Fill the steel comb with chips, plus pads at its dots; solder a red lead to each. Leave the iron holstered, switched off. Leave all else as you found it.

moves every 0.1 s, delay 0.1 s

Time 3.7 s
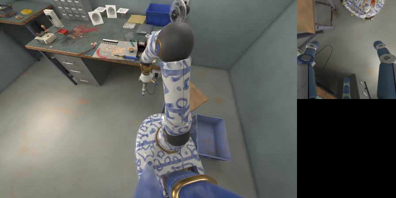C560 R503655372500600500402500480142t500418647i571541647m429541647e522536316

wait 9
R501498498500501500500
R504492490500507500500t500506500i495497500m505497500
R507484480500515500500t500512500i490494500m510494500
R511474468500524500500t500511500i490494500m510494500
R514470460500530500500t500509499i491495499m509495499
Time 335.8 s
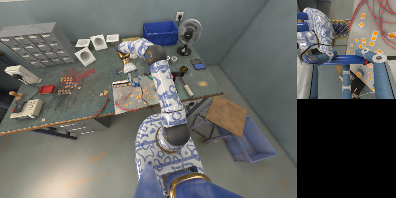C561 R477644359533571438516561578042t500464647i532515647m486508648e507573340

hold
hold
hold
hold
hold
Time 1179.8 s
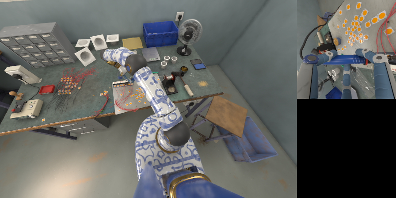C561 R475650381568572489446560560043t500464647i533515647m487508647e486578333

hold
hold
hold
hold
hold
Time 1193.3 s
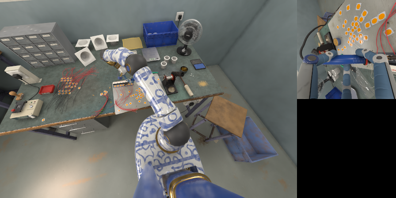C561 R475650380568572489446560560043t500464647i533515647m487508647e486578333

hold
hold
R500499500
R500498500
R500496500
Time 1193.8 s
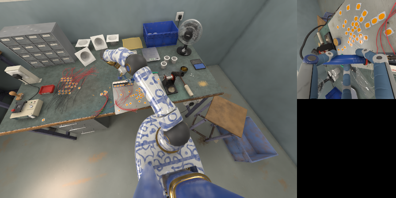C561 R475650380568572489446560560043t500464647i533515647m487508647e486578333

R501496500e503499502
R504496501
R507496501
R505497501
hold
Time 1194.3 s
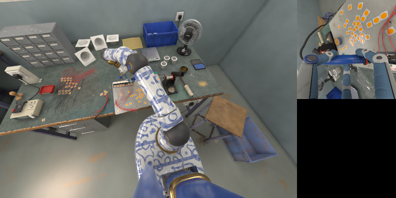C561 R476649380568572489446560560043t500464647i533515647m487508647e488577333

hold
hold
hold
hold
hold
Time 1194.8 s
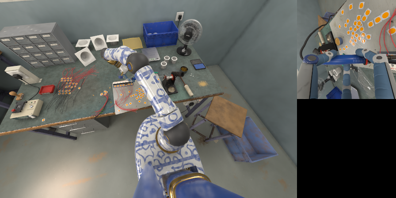C561 R476649381568572489446560560043t500464647i533515647m487508647e488577333

hold
hold
R511494495500498504500
R523490489499496509500
R538491480499494513500
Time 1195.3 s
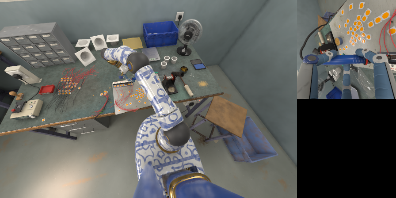C561 R478648380567573490445559559043t500464647i533515647m487508647e490574333

R545497474499493516500
R549501469499493517500
R549503467499493517500
R548506467499492517500
R548509467498492518500
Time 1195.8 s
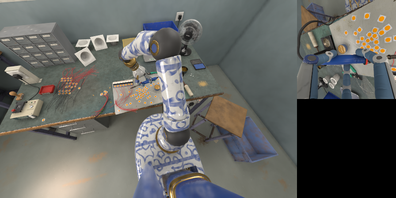C561 R497648369548587496426543552043t500464646i533515647m487508647e515546319

R547514468498491519500
R545520470498491520500
R541528472498491521500
R536533476499491520500
R525533484499492516500
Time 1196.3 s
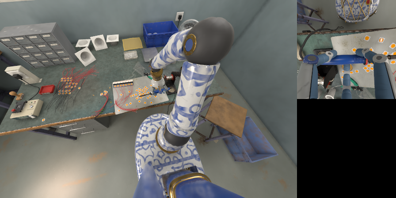C561 R522658351513599499408512536043t500464646i533515647m487508647e533534301

R514529491499495510500
R506517496499497505500
R502506499
R500500500500500500500
hold
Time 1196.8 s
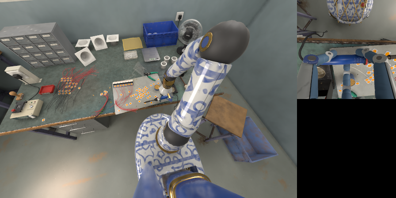C561 R529669346496600499404496528043t500464646i533515647m487508647e544537306

hold
hold
hold
hold
hold
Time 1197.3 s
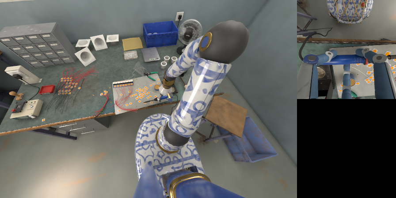C561 R529669346496600499404496529043t500464646i533515647m487508647e544538306

hold
hold
hold
hold
hold
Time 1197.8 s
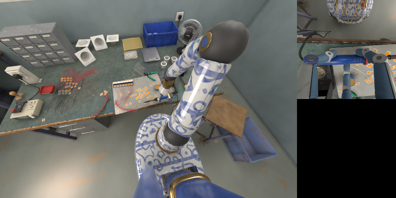C561 R529669346496600499404496529043t500464646i533515647m487508647e544538306

hold
hold
hold
hold
hold
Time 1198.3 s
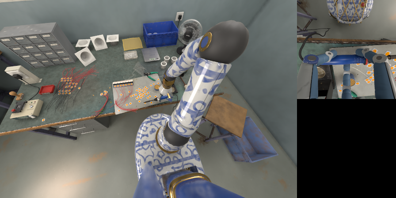C561 R529669346496600499404496529043t500464646i533515647m487508647e544538306

hold
hold
hold
hold
hold
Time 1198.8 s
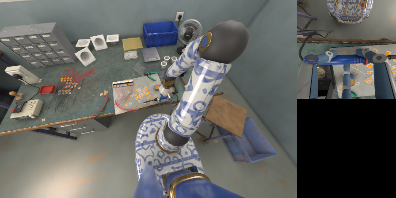C561 R529669346496600499404496529043t500464646i533515647m487508647e544538306

hold
hold
hold
hold
hold
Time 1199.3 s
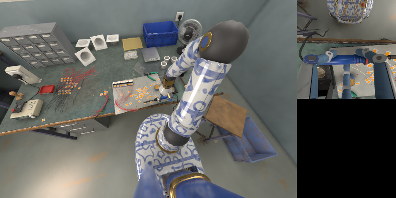C561 R529669346496600499404496529043t500464646i533515647m487508647e544538306

hold
hold
hold
hold
hold
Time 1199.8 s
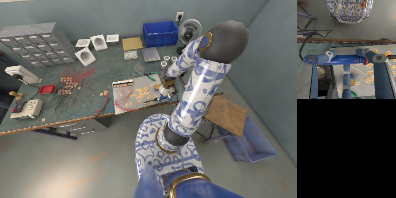C561 R529669346496600499404496529043t500464646i533515647m487508647e544538306

hold
hold
hold
hold
hold
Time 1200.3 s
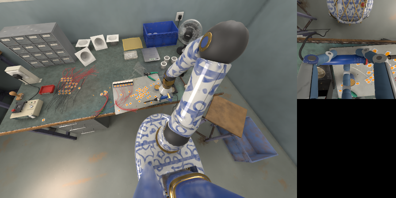C561 R529669346496600499404496529043t500464646i533515647m487508647e544538306

hold
R500508500
R500515499
R501514499
R500508500
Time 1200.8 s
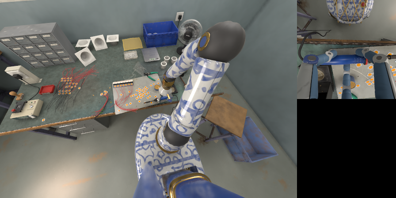C561 R529673346496600499404496529043t500464646i533515647m487508647e544539309

R500504500
R500503500
hold
hold
hold
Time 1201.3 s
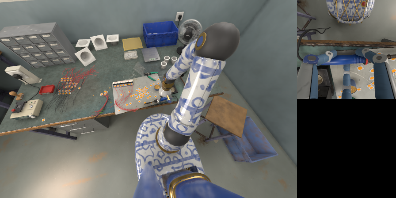C561 R529675346496600499404497528043t500464646i533515647m487508647e544541311

Rm490506500
Rm492505499
Rm492505499
R500500500m490505499
Rm491505501
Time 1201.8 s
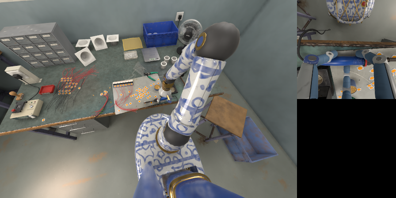C561 R529675346496600499404497528046t500466646i530518647m480512647e544540311

Rm495503501
hold
hold
hold
R500495500
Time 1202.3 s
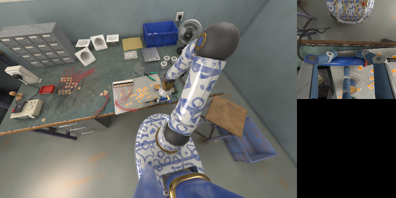C561 R529675346496600499404497529052t500466646i529518647m472517647e544541311

R501487500
R501475500
R501469500m499500500
R501477500
hold
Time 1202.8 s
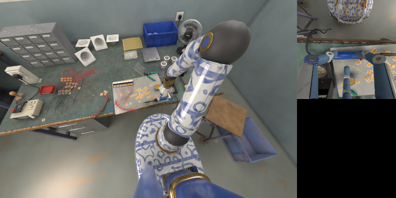C561 R529668346496600499404497529052t500466646i529518647m472517647e543536303

hold
Rm499500499
hold
hold
hold
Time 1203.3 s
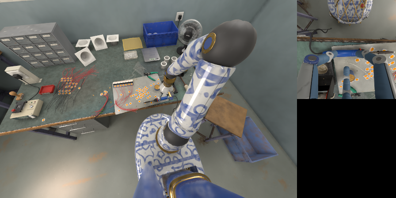C561 R529664346496600499404497529052t500466646i529518647m471517647e543535301

R487485505
R476473509
R480478507
R492492503
hold
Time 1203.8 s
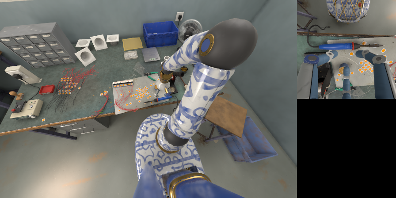C561 R523657348496600499404497529053t500466646i529518647m471517646e540533298

hold
hold
Rt500493502i506503502m494503502
Rt500478505i519511504m481511504
Rt500464503i533518502m468518502
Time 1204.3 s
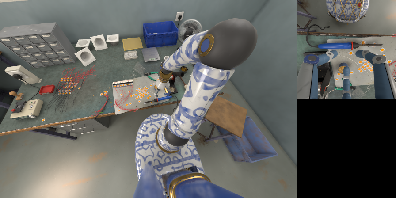C561 R522657348496600499404496529055t500464647i530519647m469518647e539533297

Rt500462498i534519498m466520498
Rt500476496i524513496m476514496
Rt500486497
hold
Rt500497499
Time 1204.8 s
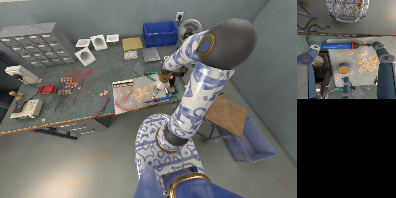C561 R522657348496600499404496529142t500420647i569541647m430540647e539533297

R499499500500499500500t500506500i498498500m502499500
R495499502501491500500t500513500i493496500m507496500
R490500504501481500500t500512500i491494500m510494500
R483500506500471500500t500510499i491495499m509495499
R478500508500463499500t500506499i491495499m509495499e506507514
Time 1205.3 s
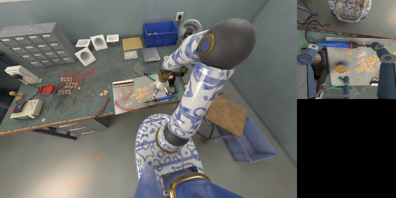C561 R520657349496600499401496516130t500429647i564537647m436537647e539534298

R475501509501459499500t500505500i491495500m510494500
R475501509501459500500t500505500i490494500m511494500
R473501509501459500500t500506500i490494500m511494500
R473501509501459500500t500507500i490494500m510494500
R471501511501459500500t500508500i490494500m510494500
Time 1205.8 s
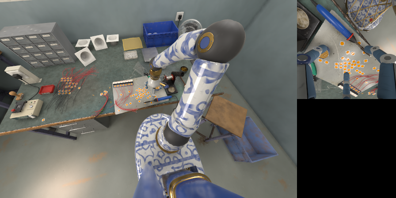C561 R508657354499600498415498448100t500438647i549528647m452528647e541538307

R470501511501460500500t500508500i490494497m510494496
R468502511501460500500t500508500i490494493m510494492
R466502511501459500500t500508500i490494489m511494488
R463502513501459501500t500510498i489494489m510494490
R460503515501460501500t500512493i490494493m510494494
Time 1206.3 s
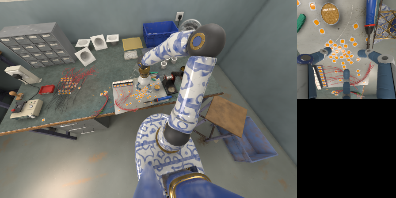C561 R494658359501600498465499406070t500449647i534520642m467519641e540545319

R457504516501463501500t500512490i491495497m509495498
R453504516501467501500t500512489i492495499m509495499
R452505516501471501500t500510492i489494499m510494499
R452506517501474501500t500508496i495497499m505497499
R453507517501477501500t500506499i495497500m504497500
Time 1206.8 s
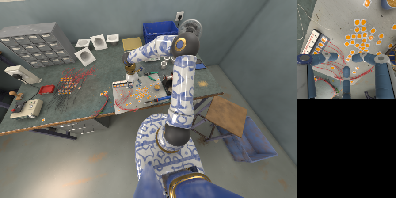C561 R469660368501600499536499407032t500470634i519511633m483510633e531558334

R454510517501480501500t500505500i497498500
R458516515501484501500t500504500m502499500
R464523513501488501500t500507500
R478527508501493501500
R492526503t500505500
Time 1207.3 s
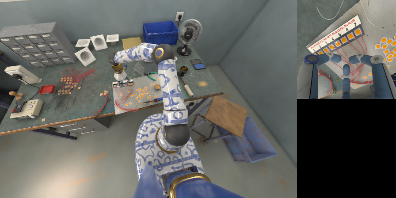C561 R447667376500600499565499424019t500479633i513507633m487508633e514575343

R500516500t500501499i498499499m502499499
R501506500t500504497i493496495m507496495
R501500500501501500500t500501499i499499499m501499499
Rt500504498i496498497m504497497
Rt500500502i504502503m496502503
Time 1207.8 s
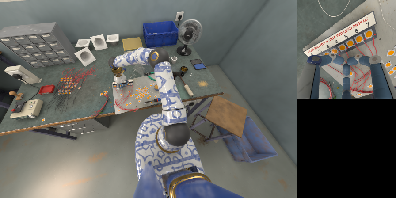C561 R445674377500600500566500425008t500485631i509505630m491505630e512579345

Rt500500502
hold
hold
R503503500498503511500
R505505500496505521500
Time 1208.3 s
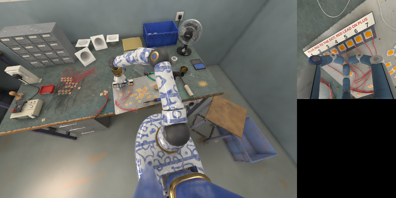C561 R445674377500600500566500425014t500485633i513507633m487507633e512579345

R508506500496507526500e558508509
R506505499496507525500
R504503499497505517500
R502500500499502508500
hold
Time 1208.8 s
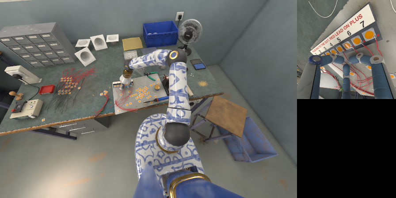C561 R446677376464593497555518419014t500485633i513507633m487507633e534582348

hold
hold
hold
hold
R500503500
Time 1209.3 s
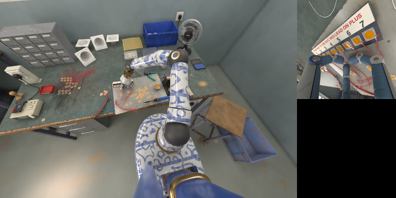C561 R446677376462593497554519418014t500485633i513507633m487507633e536582348

R500506499
R499506499
R499505499
Ri501502501
hold
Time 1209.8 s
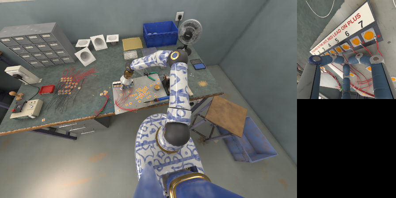C561 R446678376463593497554519418013t500485633i512506631m487507633e535583348

Ri502503502
hold
Ri502503503
Ri503503503
Rt500503500i500501502m503499500
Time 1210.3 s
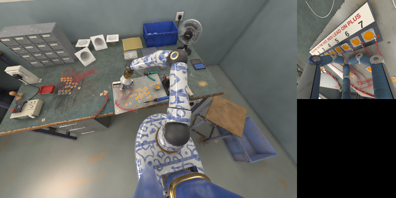C561 R446678376463593497555519418013t500485633i512506631m487507633e534583348

Rt500505500i497499502m505498500
Rt500505500i497499501
Rt500505500i497499501m504497500
Rt500505500i497499501m504497500
Rt500505500i497499501m504497500
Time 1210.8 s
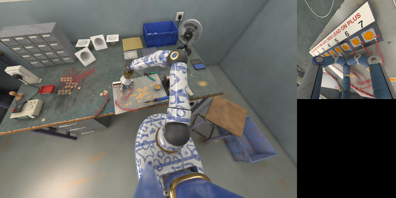C561 R446678376463593497555519418004t500490633i508504631m491505633e535583348

Rt500506499i497499501m505497499
Rt500506499i496498501m506497499
Rt500507498m506496498
Ri495497500m507496498
Ri494496499
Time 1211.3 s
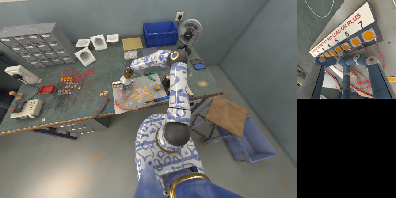C561 R446678376463593497555519418000t500494636i506504634m493504636e535583348

Rt500506496i496497497m506496495
Rt500509494i493496494m510494492
Rt500509493
Rm510494492
hold
